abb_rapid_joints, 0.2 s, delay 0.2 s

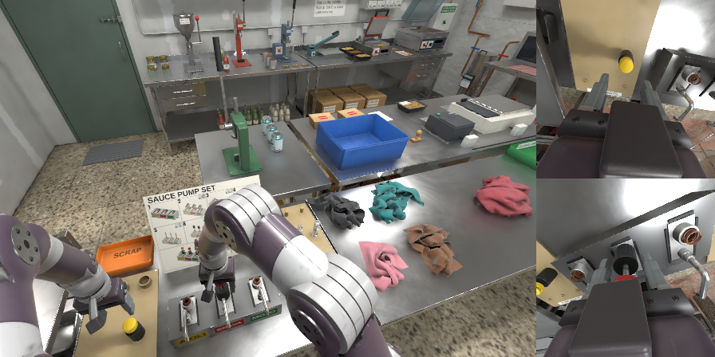R joints -29 36 31 85 0 28 39, 416 10 947, -1 -1 -100, -18 -98 1, 58. L joints 16 21 34 100 0 25 -15, 403 286 995, 0 0 -100, 2 -100 0, 58. Torso joints 813. Base. Camera 25 -22 1698, 73 -22 -65, -28 -96 0
T_ROB_R: MoveAbsJ [-29.1,35.6,31.4,85.4,0.1,28.3,39.5], vmax, fine, tool0;
T_ROB_R: g_MoveTo 57.6;
T_ROB_L: MoveAbsJ [15.7,20.8,33.7,100.1,-0.1,25.2,-14.5], vmax, fine, tool0;
T_ROB_L: g_MoveTo 58.3;
Set_torso [813.1];
Set_base [0.0,0.0,0.0];

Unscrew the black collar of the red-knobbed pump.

T_ROB_R: MoveAbsJ [-29.1,35.8,31.5,85.3,-0.4,28.1,40.2], vmax, fine, tool0;
T_ROB_R: g_MoveTo 28.4;
T_ROB_L: MoveAbsJ [15.7,20.8,33.6,100.0,-0.1,25.3,-14.5], vmax, fine, tool0;
Set_base [-0.2,-0.1,0.0];
